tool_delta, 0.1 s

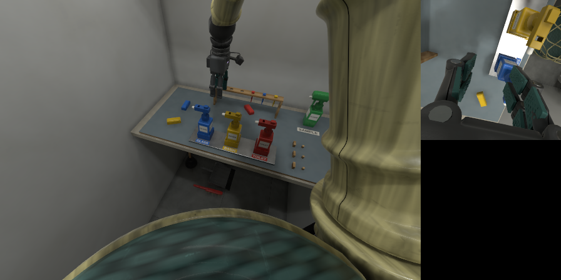R 36 388 614, -1 100 0, -34 -1 -94, 56. Camera 643, 0 76 65, 100 0 0

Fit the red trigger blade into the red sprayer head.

R532443504500500500500
